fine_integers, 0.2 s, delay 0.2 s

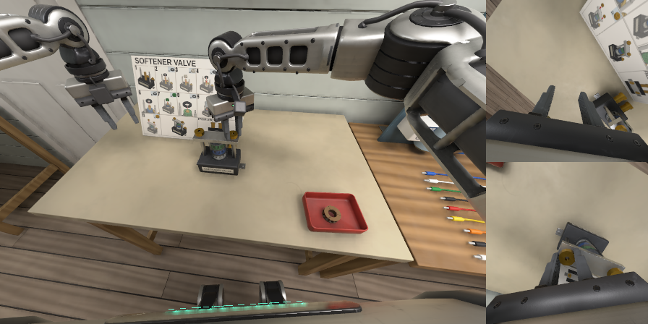R 495 9 157, 0 0 -100, -46 89 0, 27. L 516 317 195, 0 0 -100, 46 -89 0, 46. Base. Head -3 50. Camera 117 -4 474, 64 -3 -77, -5 -100 0
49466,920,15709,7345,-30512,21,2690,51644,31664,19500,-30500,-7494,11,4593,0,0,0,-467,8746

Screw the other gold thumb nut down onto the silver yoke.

49574,903,15713,-6835,-30627,-4,0,51676,31658,19479,-30497,-7506,10,4593,7,-4,-1,-465,8745
